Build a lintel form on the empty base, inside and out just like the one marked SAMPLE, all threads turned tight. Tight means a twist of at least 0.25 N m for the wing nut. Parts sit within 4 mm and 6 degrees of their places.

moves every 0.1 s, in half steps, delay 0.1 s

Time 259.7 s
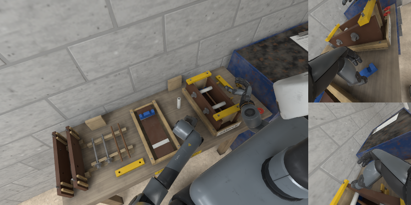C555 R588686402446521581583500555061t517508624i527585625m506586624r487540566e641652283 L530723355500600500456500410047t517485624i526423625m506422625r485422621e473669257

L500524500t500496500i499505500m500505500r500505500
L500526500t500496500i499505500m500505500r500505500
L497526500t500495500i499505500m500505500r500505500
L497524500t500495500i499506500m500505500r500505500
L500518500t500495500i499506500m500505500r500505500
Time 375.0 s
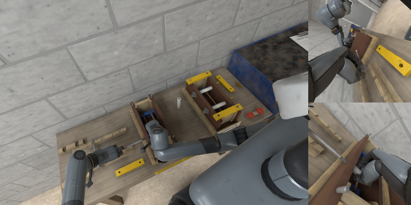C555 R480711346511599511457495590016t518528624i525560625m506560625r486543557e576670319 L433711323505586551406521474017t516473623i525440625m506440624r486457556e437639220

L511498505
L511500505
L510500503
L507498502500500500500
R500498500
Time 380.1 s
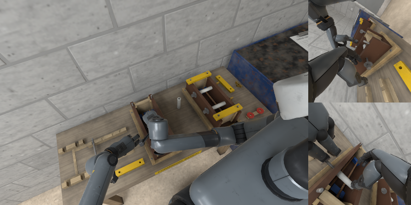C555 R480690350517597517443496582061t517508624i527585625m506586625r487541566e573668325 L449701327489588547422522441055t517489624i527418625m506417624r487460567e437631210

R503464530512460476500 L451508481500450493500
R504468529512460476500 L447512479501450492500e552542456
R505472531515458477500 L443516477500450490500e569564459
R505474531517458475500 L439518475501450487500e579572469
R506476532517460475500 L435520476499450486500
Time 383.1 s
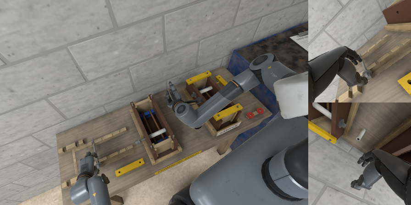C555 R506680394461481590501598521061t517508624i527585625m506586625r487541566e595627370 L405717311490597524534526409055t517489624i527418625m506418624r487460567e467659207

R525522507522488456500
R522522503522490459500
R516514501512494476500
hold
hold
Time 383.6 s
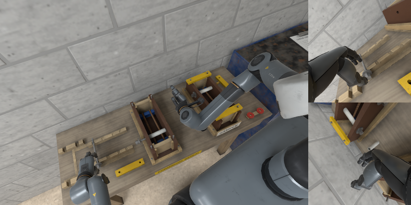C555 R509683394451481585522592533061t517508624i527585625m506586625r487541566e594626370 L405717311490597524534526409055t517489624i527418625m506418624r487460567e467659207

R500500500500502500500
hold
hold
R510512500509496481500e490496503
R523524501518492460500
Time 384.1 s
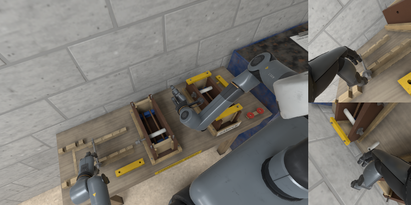C555 R510685394449482584527589536061t517508624i527585625m506586625r487541566e592626370 L405718311490597524534526409055t517489624i527418625m506418624r487460567e467659207

R526526501520494453500
R523528498518494454500
R522528496518496454500
R522530496517498453500
R521530495514498452500
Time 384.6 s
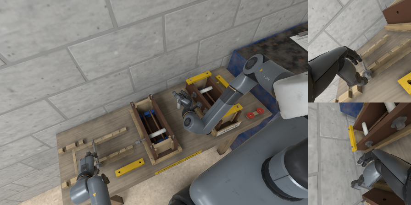C555 R516693394439492579559561552061t517508624i527585625m506586625r487541566e588628369 L405717310490597524534526409055t517489624i527418625m506418624r487460567e467659207

R519530496514500452500
R519532496513500451500
R518532494512502452500
R515534494510504453500
R512538496510504456500
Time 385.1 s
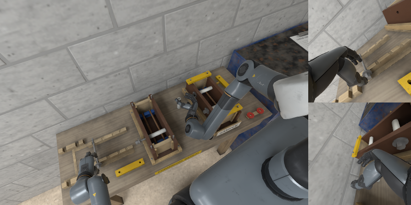C555 R521703392440512579579521557061t517508624i527585625m506586625r487541566e582632367 L405717311490597524534526409055t517489624i527418625m506418624r487460567e467659207

R510540497507502462500
R507538500505502474500e474520485
R504530502501502484500
R500520503500502493500
R501512502
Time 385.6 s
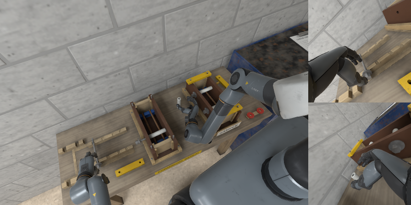C555 R523712392445521581583500556061t517508624i527585625m506586625r487541566e576637363 L405718311490597524534526409055t517489624i527418625m506418624r487460567e467659207

R501506502
hold
hold
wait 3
R498502501t500505500i500496500m500495500 L500504500t500495500i500504499m500505500
R497506502 L498508501
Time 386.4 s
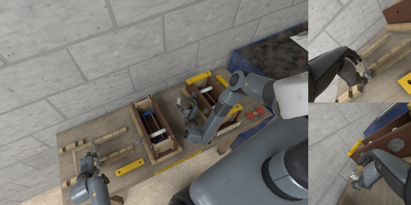C555 R523713393445521581583500556060t517508624i527584625m506585625r487541566e576638363 L405718310490597524534526409053t517488624i527418625m506418624r487460567e467659207

R495510506t500505500i500496500m500495500 L500514503t500495500i500505500m500505500
R493514510t500504500i500495500m500495500 L498518501t500496500i500505500m500505500
R491516512502498499500t500504500i500495500m500495500 L498524501t500496500m500505500
R491518514t500504500i500495500m500495500 L500526503i500505500m500505500
R490520517t500504500i499495500m500495500 L500526503t500496500i500504500m500505500
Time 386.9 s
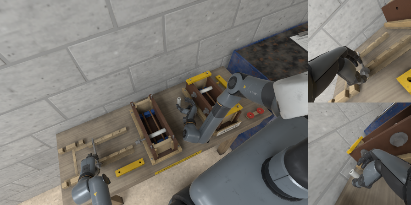C555 R521717396445521581582499557045t517515624i526577625m506576625r487541566e574641361 L404724311490597524534526409039t517481624i526426624m506427624r487460567e467660209

R489520515t500504500i499494500m500495500 L498522501t500496500i500504500m500505500
R491518514t500504500i499494500m500495500 L498518501t500496500i500505500m500505500
R493514510t500504500i499494500m500495500e500514490 L498512501t500496500m500505500
R496510508t500504500i499494500m500495500e507514490 Lt500496500i500504500m500505500
R498508507t500505500i499494500m500495500e507512492 Lt500496500i500505500m500505500
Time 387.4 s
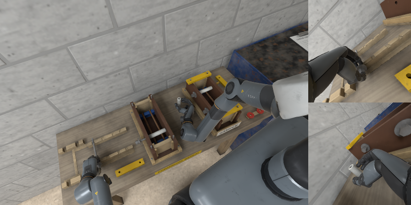C555 R518722399445521581582499557031t517521624i525568625m506569625r487541566e573644358 L404728311490597524534526409026t517476624i525432625m506434624r487460567e467661210

Rt500505500i499494500m500495500e504506495 Lt500495500m500505500
Rt500505500i499493500m500495500 Lt500501500i500505500m500505500
R500500500t500505500i499493500m500495500 Li500505500m500501500
Rt500505500i499493500m500495500 Li500505500m500499500
Rt499500500i500499499m500495500 Lt500497500i500501500m500501500
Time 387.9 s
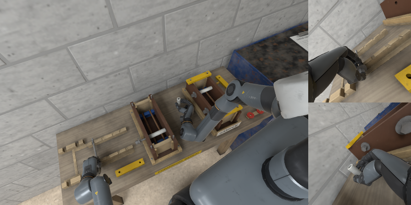C555 R518722400445521581582499557019t517526624i525561626m506562625r487541566e573645357 L404728312490597524533526409022t517476624i525438625m506438625r487460567e467661211

Rt500508498i499494498m500497499 Lt501484496i500504498m500507497r500500499
Rt501520494i499489496m500493496r500500498 L502498499t502473492i499510496m500512495r500500497
Rt503532489i499484494m500489494r500500497 L500492500t503468488i499515494m500515493
R500498500t504533487i498482493m500486493 L500480503498502501500r500500497
R500492500i498481492r500500497 L501470504500506503500i499516494m500516493r500500497
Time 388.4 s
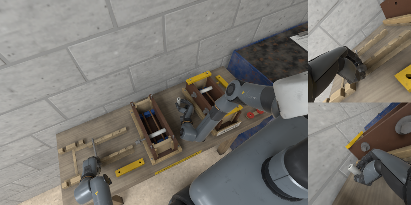C555 R518722400445521581582499557016t517528624i525560625m506561624r487541564e573645357 L404726312490597523533525409017t517472623i525438624m506439625r487460564e466660210

R499480498498500501500r500500497 L501462512499514506500r500500497e477484489
R499468496498500504500 L503456518498524507500r500500497e458474491
R498460494495498511500r500500497 L504458529496534508500e437458499
R496456491494496519500 L506464538495542511500m500516492r500499497
R493456488490496530500 L506468545497546512500
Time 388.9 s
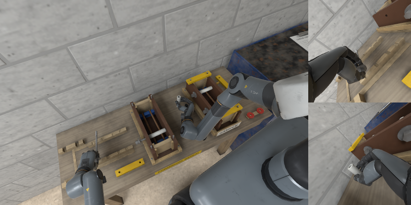C555 R517713398442519579581508558016t517528623i525560625m506561624r487541560e577639363 L405716318489597523507524403017t517472623i525438624m506439625r487460560e453651210

R494462485486494538500r500501498 L507472550498548511500
R494468485482494543500 L508476551500550510500r500499498
R493474483480496544500 L509480553502550509500
R490474483479498545500r500501498 L509482553504550509500
R489474481476500545500 L510486550506550508500
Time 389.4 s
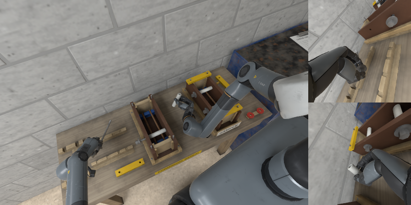C555 R514703393433507574565553554016t517528623i525560625m506561624r487542557e587632367 L407710334491595529455522413017t516472623i525439624m506439625r487458557e440645224

R486474481475502543500 L508490548507550510500
R486476481475506543500 L509492546510548510500
R484476482474508542500 L510494540510548510500
R483476480472508540500 L509498536513548511500
R483478480472510540500e517492503 L507504530514546509500
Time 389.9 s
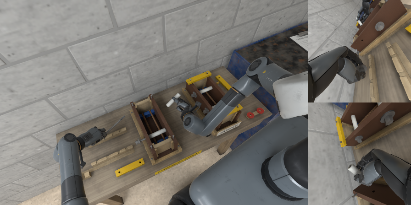C555 R510696388438500578540586531016t517528623i525560625m506561624r486542556e594629368 L410709345499591541419523446017t516472623i525439624m506439625r487458556e438645244

R481478481471514539500 L509506526515546511500
R480478483470516537500 L510508520515540511500
R481482481470518537500 L509508513512532509500
R479480481469520535500 L509506508509522506500
R480480483469520533500 L506504505505512504500t505470489r500499500
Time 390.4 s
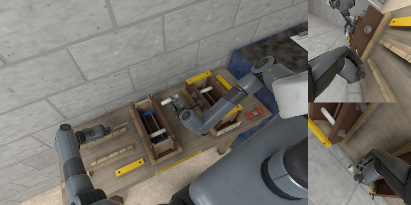C555 R505691383452505587509600499016t517528623i525560625m506561624r486542556e598630368 L413711350506586551405521476017t516472623i525439624m506439625r487458556e439643260

R477482482469522533500 L503502500504506502500
R478484484471524531500
R477484485471526531500
R477486485471528531500
R475488486471528529500
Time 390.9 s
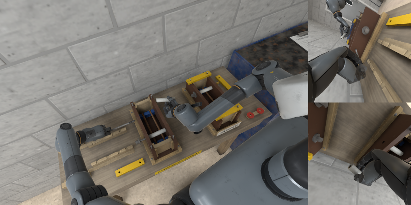C555 R500687380469518594478594475016t517528623i525560625m506561624r486542556e598634366 L413712350506586551405520478017t517472623i525439624m506439625r486457556e439643261

R479488488472526526500
R487492492485516516500
hold
R500500500500500500500
hold
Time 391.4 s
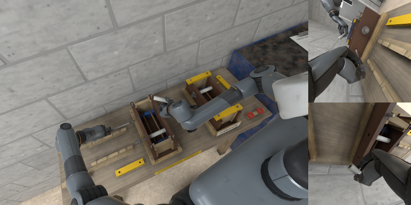C555 R497686378479527594463587467016t517528623i525560625m506561624r486542556e596637364 L413712350506586551405520478017t517472623i525439624m506439625r486457556e439643261

R500498500500500500500
R499498498497502502500t506531488i498480492m500485493
R491496494487514512500
R481494491478526521500
R476490491473532525500
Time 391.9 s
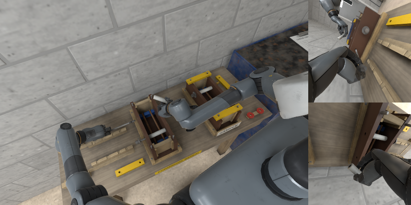C555 R495686377486534593453580464015t518528624i525560625m506560624r486542556e595639363 L413711350506586551405520478017t517472623i525439624m506439625r486457556e439643261

R474492492472534526500
R475494493473536527500
R475494493475536526500
R478496494473534525500
R476496495473534525500t503532488m500487494
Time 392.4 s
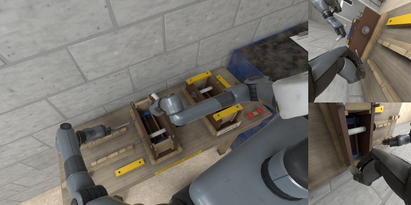C555 R488685375505556582424555467015t519528624i525560626m506560624r486542556e590646359 L413712350506586551405520478017t517472623i525439624m506439625r486457556e439643261

R476500495476536525500
R478500497478538524500
R479500498477538522500
R477500499478538524500
R477504499479538525500e485518479
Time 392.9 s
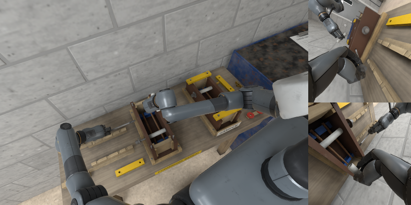C555 R482686374517576563405530489016t518528624i525560625m506560624r486542556e584652352 L413712350506586551405520478017t517472623i525439624m506439625r486457556e439643261

R479506498479538525500
R480504500478538524500
R480506500478538524500
R478508501481540524500
R480512503483540525500
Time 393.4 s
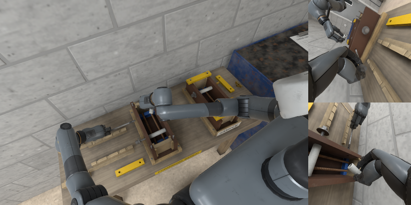C555 R476688374515592536404506526016t518528624i525560625m506560624r486542556e580658345 L413712350506586551405520478017t517472623i525439624m506439625r486457556e439643261

R480516503485538523500t502531488m500486493
R480522503484534522500
R477526502489528518500
R478528501492522513500
R483524500496512508500
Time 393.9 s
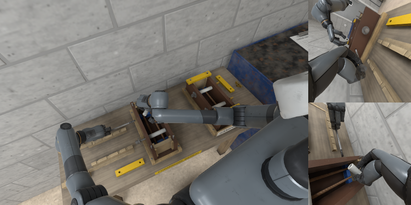C555 R470695374508597522413496550015t517528624i525560625m506560625r486542556e575662337 L413711350506586551405520478017t517472623i525439624m506439625r486457556e439643261

R488518501498504504500
R496510501
R498504501501500502500
hold
Lt505471489m500517491
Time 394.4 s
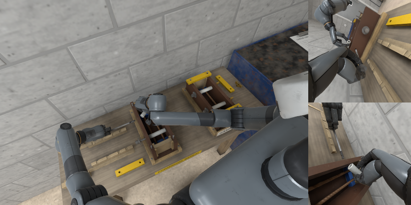C555 R468698374506598521415495552015t517528624i525560625m506560625r486542556e574663336 L413712350506586551405520478017t517472623i525439624m506439625r486457556e439643261

hold
hold
hold
R500502500502502499500e499496508 L503500500
R500506500502504499500e499492513
